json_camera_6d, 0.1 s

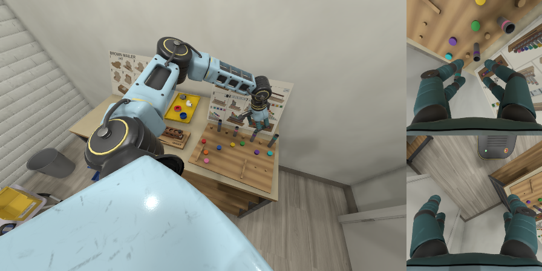R 408 226 146, 0 61 80, -61 -63 48, 112, tips 19 -66 131, 19 66 131, -19 66 131, -19 -66 131. L 261 -52 659, 27 51 82, -32 -75 57, 34, tips 18 25 131, 19 -25 131, -19 -25 131, -19 25 131. Base. Head 52 53. Camera 660, 0 -60 -80
{"right": {"position": [0.408, 0.226, 0.146], "rotation": [-0.790, 0.489, -0.371, -0.613, -0.627, 0.480], "gripper": 0.112, "thumb": [0.019, -0.066, 0.131], "index": [0.019, 0.066, 0.131], "middle": [-0.019, 0.066, 0.131], "ring": [-0.019, -0.066, 0.131]}, "left": {"position": [0.261, -0.052, 0.659], "rotation": [-0.907, 0.420, 0.040, -0.323, -0.752, 0.575], "gripper": 0.034, "thumb": [0.018, 0.025, 0.131], "index": [0.019, -0.025, 0.131], "middle": [-0.019, -0.025, 0.131], "ring": [-0.019, 0.025, 0.131]}, "base": [0.000, 0.000, 0.000], "head": [0.911, 0.919]}

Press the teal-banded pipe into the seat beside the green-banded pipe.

{"right": {"position": [0.408, 0.226, 0.146], "rotation": [-0.790, 0.488, -0.372, -0.613, -0.629, 0.478], "gripper": 0.112, "thumb": [0.019, -0.066, 0.131], "index": [0.019, 0.066, 0.131], "middle": [-0.019, 0.066, 0.131], "ring": [-0.019, -0.066, 0.131]}, "left": {"position": [0.342, -0.037, 0.660], "rotation": [-0.879, 0.476, 0.028, -0.380, -0.734, 0.563], "gripper": 0.034, "thumb": [0.018, 0.025, 0.131], "index": [0.019, -0.026, 0.131], "middle": [-0.019, -0.024, 0.131], "ring": [-0.019, 0.025, 0.131]}, "base": [0.000, 0.000, 0.000], "head": [0.910, 0.920]}
